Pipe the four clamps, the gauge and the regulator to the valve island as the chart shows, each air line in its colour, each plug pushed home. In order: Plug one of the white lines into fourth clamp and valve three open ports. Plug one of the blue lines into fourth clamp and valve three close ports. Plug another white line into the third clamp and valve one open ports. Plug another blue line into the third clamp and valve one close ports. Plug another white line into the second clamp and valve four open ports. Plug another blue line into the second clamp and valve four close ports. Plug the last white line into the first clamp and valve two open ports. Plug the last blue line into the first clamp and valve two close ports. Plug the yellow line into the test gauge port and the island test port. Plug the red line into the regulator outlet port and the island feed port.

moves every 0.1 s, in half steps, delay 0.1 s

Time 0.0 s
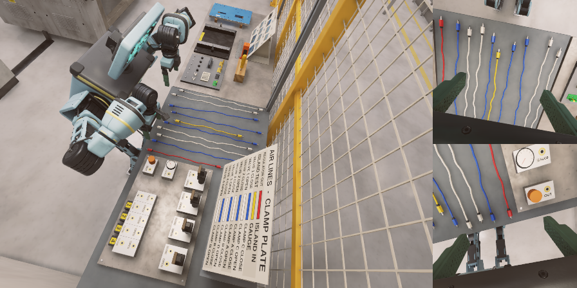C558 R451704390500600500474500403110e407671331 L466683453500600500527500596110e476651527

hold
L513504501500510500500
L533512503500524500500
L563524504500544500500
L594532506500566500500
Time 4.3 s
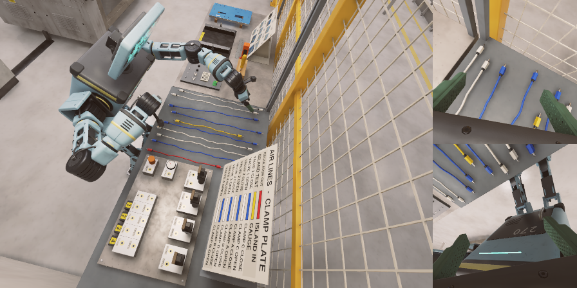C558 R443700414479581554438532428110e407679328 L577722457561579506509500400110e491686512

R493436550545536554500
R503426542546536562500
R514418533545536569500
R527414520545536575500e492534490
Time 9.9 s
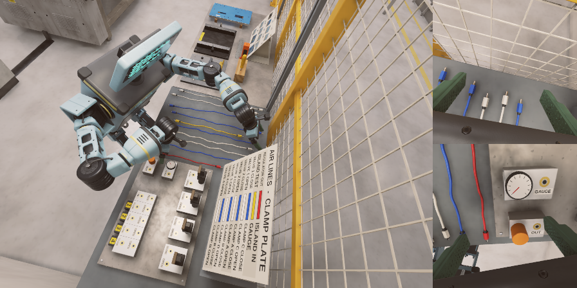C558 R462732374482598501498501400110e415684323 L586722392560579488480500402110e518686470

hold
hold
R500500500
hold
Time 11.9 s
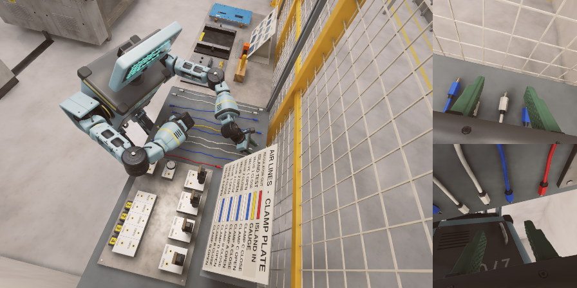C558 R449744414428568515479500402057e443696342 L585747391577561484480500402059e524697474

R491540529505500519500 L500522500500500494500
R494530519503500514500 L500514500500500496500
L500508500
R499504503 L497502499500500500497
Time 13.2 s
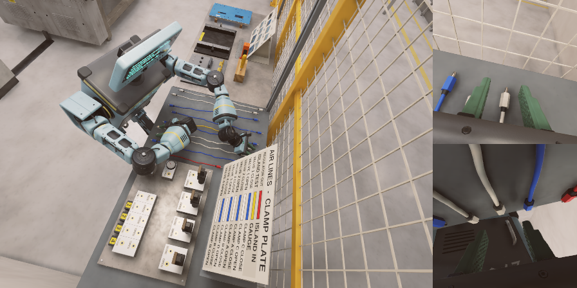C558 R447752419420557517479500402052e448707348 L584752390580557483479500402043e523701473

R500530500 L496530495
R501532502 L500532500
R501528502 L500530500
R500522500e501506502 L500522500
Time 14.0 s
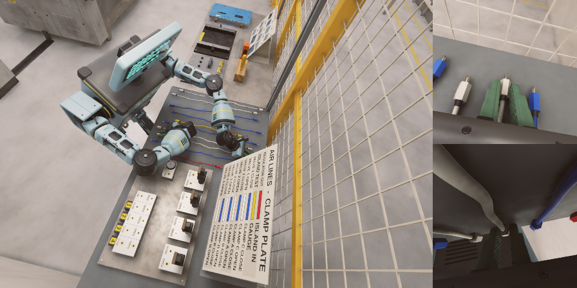C558 R448761420420556519478501402015e448712349 L583761388580557482479500402015e522706470

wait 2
R496496495499500496500 L500490504501498502500
R494482489498500494500 L499474509501494504500
R493460481497498492500 L498452511500490506500
R492444473497496491500 L495438517502486510500
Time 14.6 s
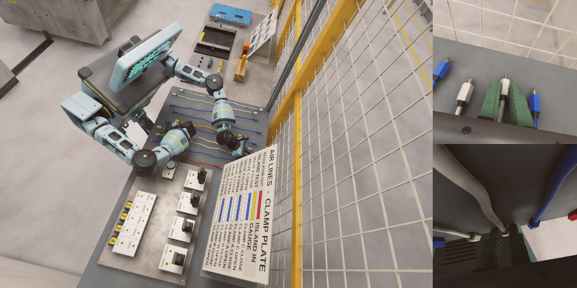C558 R447760419421558518478501402015e447710348 L583759389580558484480500402014e523705471

R489434459497492486500 L491428527501480515500e500452506
R489430442497488482500 L482422539501470521500e497446503
R490420414496484472500 L470412556499456532500e495442504
R488412392496482461500 L456402570496444540500
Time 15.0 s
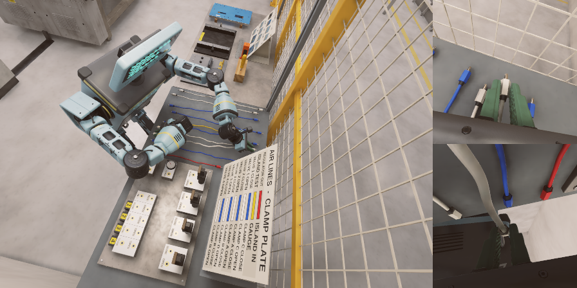C558 R445746410427567513483500401015e442699341 L581744395575566496495499400014e523695472

R488412383497480456500e395414430 L442404575491436544500
R492418381497478456500e382410441 L435410573487432545500
R504428390499476456500e381422455 L426422566483434545500
R516436398500476455500e386448463 L417430558477434541500e500452540
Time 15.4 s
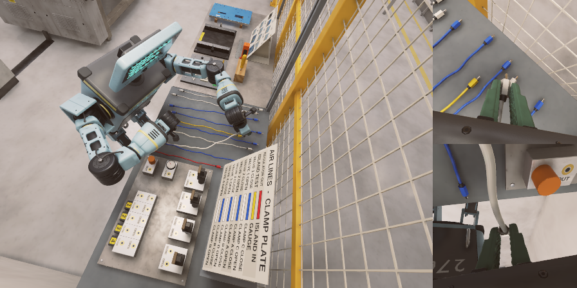C558 R442730389447584503495501400015e420681327 L571727408552584517533498406014e522684474

R525444406501478457500e401480469 L409440553473436536500e500444564
R532452414504480458500e413502473 L407446549469438533500e500446581
R533464428506482464500 L411462537470444528500e503466582
R533474445505484468500 L420474525472452523500
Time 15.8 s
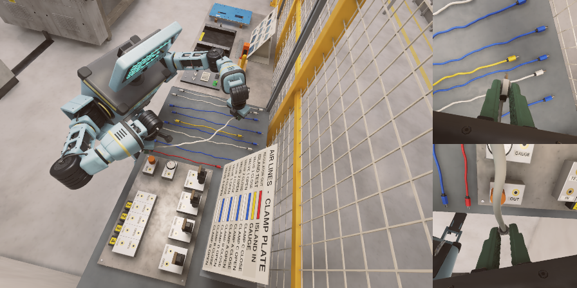C558 R445717368477597497512500401015e398675320 L554712421518597517572499431014e522674487

R531484457505486473500 L429484516475458518500
R529490464505486475500 L436488511477462513500
R523492475505490479500 L447490507482470509500
R515494484503494486500 L463494503488480507500
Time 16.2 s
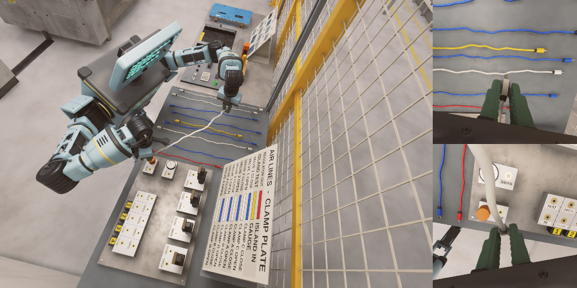C558 R452712356503600500525499403015e388679317 L536707427499600498592500462014e524673502

R507498491 L482498503492490503500
R503500497
hold
hold
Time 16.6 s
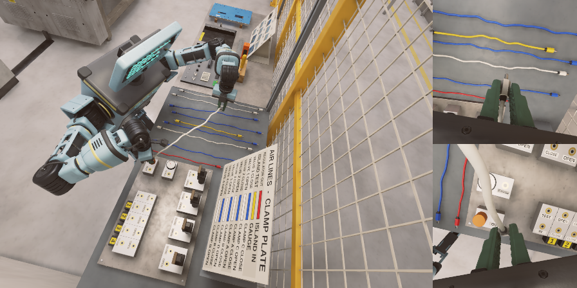C558 R454711353509600502527499404015e386680316 L531706428497600492596500471014e524673507

hold
B500498498
B501494494
B502489488
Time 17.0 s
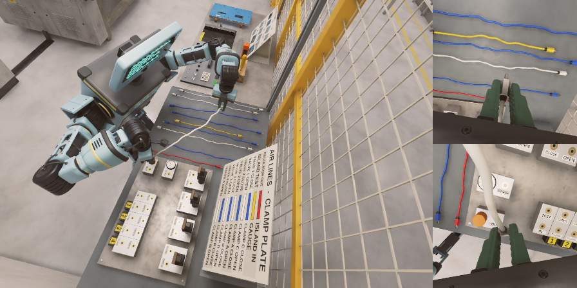C558 R454711353509600501527499404015e385680316 L531706427497600492596500471014e524673506

B503484483
B504479478
B505475474
B506472470
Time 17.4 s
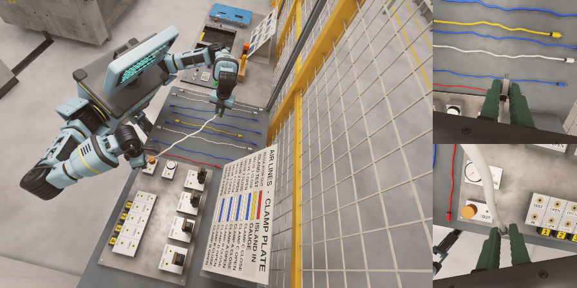C558 R446711345509600501522499403015e376680311 L527706415497600492594500466014e524673494

B507468466
L499500498 B507466463
B507464462
B507463460
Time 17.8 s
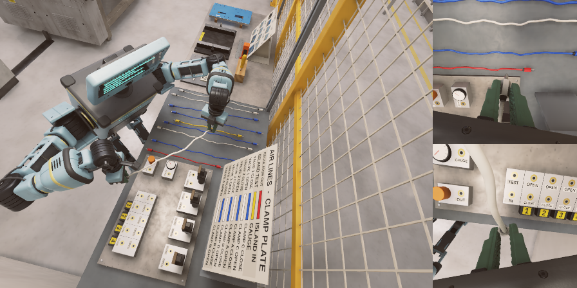C558 R430711327509600500513499401015e357680301 L517706389496600492590500457014e521673469

B507462460
B506462460
B506463461
B507465462
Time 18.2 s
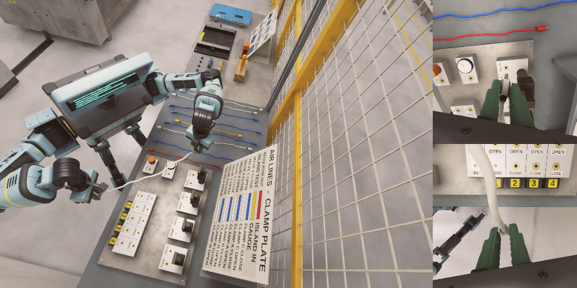C558 R411711311509600499502499400015e332680292 L504706364495600493585500448014e515673438

B507467465
B506470468
B505473471
B504477475
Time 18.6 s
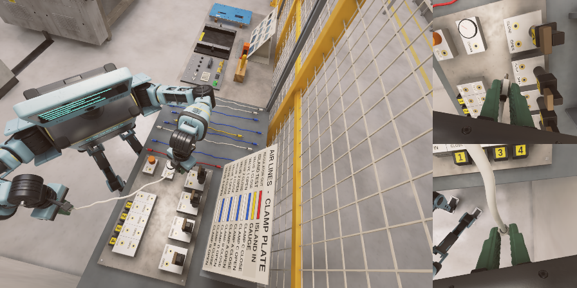C558 R386711295509600498490499401015e309680286 L485706336495600493578500438014e507673412

B504482480
B503487486
B502492491
hold
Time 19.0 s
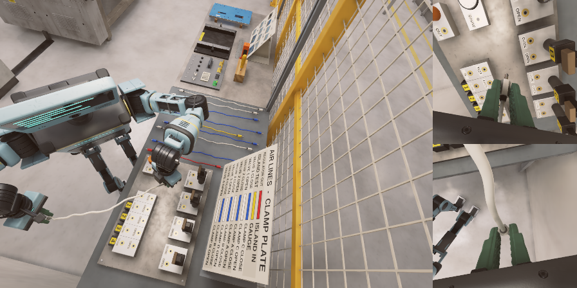C558 R373711289509600498484499401015e295680284 L474706324494600494574500433014e501673398

hold
hold
hold
hold
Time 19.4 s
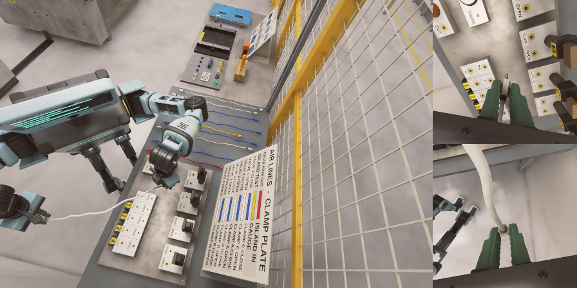C558 R372711288509600497483499401015e294680284 L473706322494600494574500433014e500673397

hold
R501502497 L501504478495488504500
R504504494499500498500 L501510451488472509500
R508508488500500496500 L500516415481452511500
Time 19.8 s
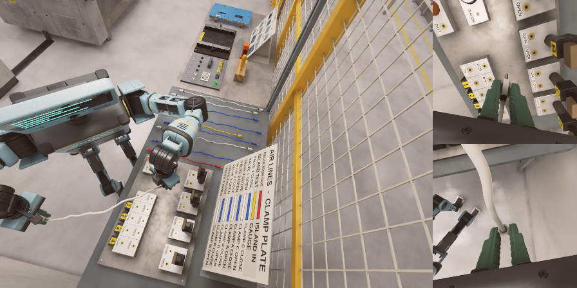C558 R372711288509600497483499401015e294680284 L473706320493599492576500435014e500673396

R513512482500498496500 L499522387473436512500
R514516480500498494500 L499528370466426511500e481510456
R516516479500498494500 L502532363462420508500e474504452
R519518476499498492500 L504532360462418501500
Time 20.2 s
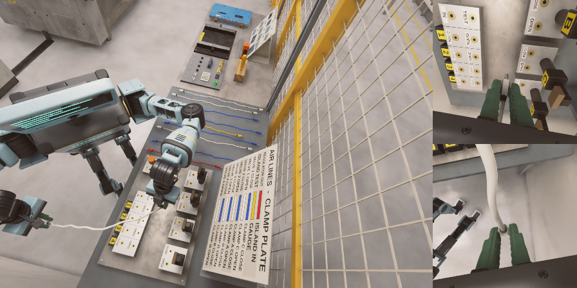C558 R374714285512599498484499401015e294682283 L472711298492596471596500473014e497676387

R520520473499498492500 L503536364463420497500
R521522471499498492500 L507536380469428492500
R523522470498498490500 L510538400478438491500
R523522470498498490500 L512542429485452495500
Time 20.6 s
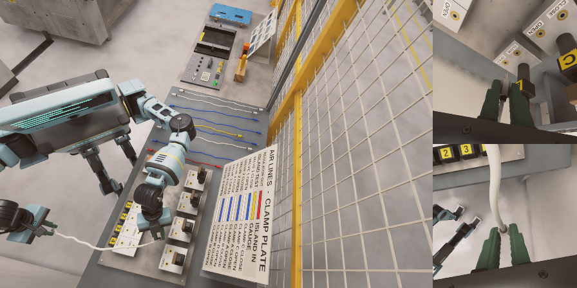C558 R378718279518598497485500401015e295685282 L473718271516586451595500530014e486678372

R522522468498498490500 L517548453492464496500e452520452
R524522472499498492500 L520552467497472499500
R521520475499498492500 L519558472499476498500
R518516479499498492500 L519562476499478498500
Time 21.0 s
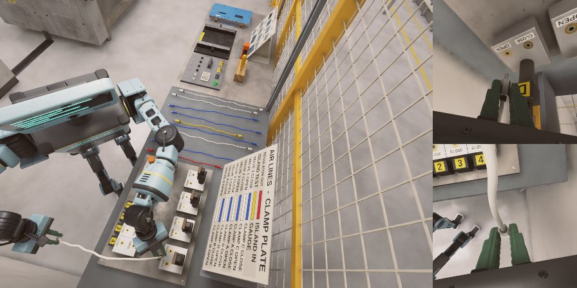C558 R383722272524597497487500401015e296688281 L475728259532582453583500556014e475683361

R514512480 L516556479500482500500
R510508488499500496500 L510542486500488500500
R506506493 L505528492500492500500
R503504497499500498500 L505514496
